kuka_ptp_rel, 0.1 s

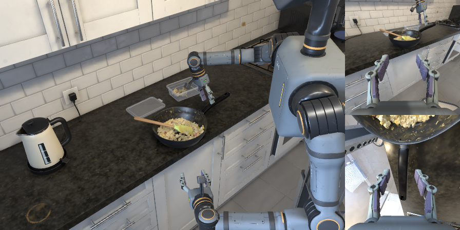R joints -4 60 90 64 -103 -38, 340 -487 130, -31 7 -95, 58 -78 -24, 60. L joints -15 15 99 97 -73 -94, 396 66 150, 24 -96 -16, -97 -24 0, 67. Torso joints 923. Camera 367 845 999, 10 -80 -59, -100 -9 -4

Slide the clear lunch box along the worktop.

R: PTP_REL {A1 0.33, A2 1.87, A3 -0.95, A4 1.82, A5 2.25, A6 3.55}
R: GRIP(38.2)
